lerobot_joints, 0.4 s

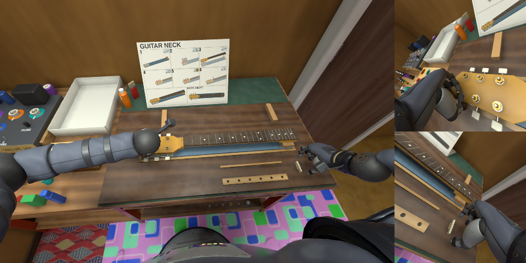R joints -22 111 -42 123 155 27 -47, 333 -456 906, 0 0 -100, 100 -9 0, 36, tips 15 11 125, 15 82 126, 6 43 74, -10 40 66, -22 39 60. L joints 61 32 -92 110 28 -101 118, 481 140 905, 0 0 -100, -78 -63 0, 2, tips 18 -34 106, 19 -57 109, 7 -45 63, -10 -42 56, -22 -42 50. Torso joints 789. Base. Head -9 54. Camera 122 -11 1492, 58 -9 -81, -16 -99 0
{"right_j1.pos": -21.6, "right_j2.pos": 110.9, "right_j3.pos": -42.0, "right_j4.pos": 122.7, "right_j5.pos": 154.5, "right_j6.pos": 27.1, "right_j7.pos": -46.6, "right_grip.pos": 38, "right_thumb_x.pos": 15.4, "right_thumb_y.pos": 11.5, "right_thumb_z.pos": 124.8, "right_index_x.pos": 15.4, "right_index_y.pos": 82.2, "right_index_z.pos": 125.6, "right_middle_x.pos": 5.8, "right_middle_y.pos": 43.3, "right_middle_z.pos": 74.2, "right_ring_x.pos": -9.9, "right_ring_y.pos": 40.2, "right_ring_z.pos": 66.3, "right_little_x.pos": -21.7, "right_little_y.pos": 39.5, "right_little_z.pos": 59.7, "left_j1.pos": 60.7, "left_j2.pos": 32.3, "left_j3.pos": -91.8, "left_j4.pos": 110.4, "left_j5.pos": 28.3, "left_j6.pos": -101.2, "left_j7.pos": 118.1, "left_grip.pos": 2, "left_thumb_x.pos": 17.9, "left_thumb_y.pos": -34.3, "left_thumb_z.pos": 106.2, "left_index_x.pos": 18.5, "left_index_y.pos": -57.1, "left_index_z.pos": 108.7, "left_middle_x.pos": 6.6, "left_middle_y.pos": -45.3, "left_middle_z.pos": 62.6, "left_ring_x.pos": -9.9, "left_ring_y.pos": -42.3, "left_ring_z.pos": 55.9, "left_little_x.pos": -21.9, "left_little_y.pos": -41.8, "left_little_z.pos": 50.5, "t1.pos": 788.8, "forward.pos": 0.0, "left.pos": 0.0, "turn_left.pos": 0.0, "pan.pos": -9.0, "tilt.pos": 54.0}

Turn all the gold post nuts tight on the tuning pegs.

{"right_j1.pos": -21.8, "right_j2.pos": 110.7, "right_j3.pos": -41.9, "right_j4.pos": 122.5, "right_j5.pos": 154.6, "right_j6.pos": 27.1, "right_j7.pos": -46.8, "right_grip.pos": 38, "right_thumb_x.pos": 15.4, "right_thumb_y.pos": 11.3, "right_thumb_z.pos": 124.8, "right_index_x.pos": 15.2, "right_index_y.pos": 82.2, "right_index_z.pos": 125.8, "right_middle_x.pos": 6.3, "right_middle_y.pos": 43.2, "right_middle_z.pos": 74.3, "right_ring_x.pos": -10.0, "right_ring_y.pos": 40.2, "right_ring_z.pos": 66.8, "right_little_x.pos": -21.2, "right_little_y.pos": 39.7, "right_little_z.pos": 59.8, "left_j1.pos": 62.7, "left_j2.pos": 37.4, "left_j3.pos": -95.3, "left_j4.pos": 114.3, "left_j5.pos": 25.0, "left_j6.pos": -89.7, "left_j7.pos": 106.0, "left_grip.pos": 0, "left_thumb_x.pos": 20.7, "left_thumb_y.pos": -55.6, "left_thumb_z.pos": 92.7, "left_index_x.pos": 23.4, "left_index_y.pos": -35.0, "left_index_z.pos": 91.5, "left_middle_x.pos": 6.7, "left_middle_y.pos": -45.4, "left_middle_z.pos": 62.5, "left_ring_x.pos": -10.4, "left_ring_y.pos": -41.8, "left_ring_z.pos": 56.6, "left_little_x.pos": -21.5, "left_little_y.pos": -41.8, "left_little_z.pos": 50.3, "t1.pos": 789.3, "forward.pos": 0.0, "left.pos": 0.0, "turn_left.pos": 0.0, "pan.pos": -9.0, "tilt.pos": 54.0}
